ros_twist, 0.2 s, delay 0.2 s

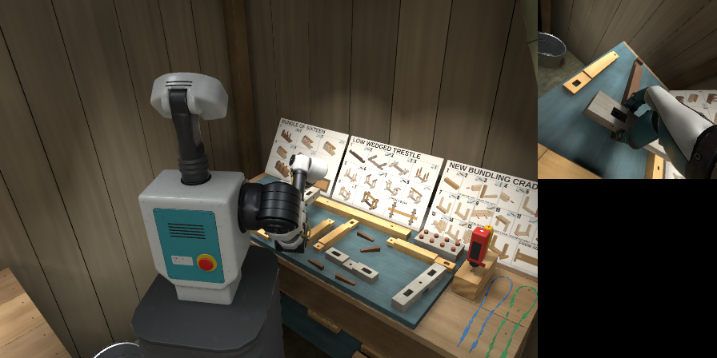R 579 -126 119, 6 -3 -100, 47 88 0, 34, tips 15 19 124, 25 68 125, 7 68 125, -10 42 56, -22 42 51. Base. Camera -745 -345 960, 86 20 -47, 20 -98 -7

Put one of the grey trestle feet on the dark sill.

twist: {linear: {x: -0.002, y: 0.002, z: -0.034}, angular: {x: 0.01, y: -0.01, z: 0.02}}
gripper: {position: 0.019}
thumb: {thumb_x: 0.000, thumb_y: 0.000, thumb_z: 0.000}
index: {index_x: 0.000, index_y: 0.000, index_z: 0.000}
middle: {middle_x: 0.000, middle_y: 0.000, middle_z: 0.000}
ring: {ring_x: 0.000, ring_y: 0.000, ring_z: 0.000}
little: {little_x: 0.000, little_y: 0.000, little_z: 0.000}
cmd_vel: {linear: {x: 0.000, y: 0.000}, angular: {z: 0.00}}
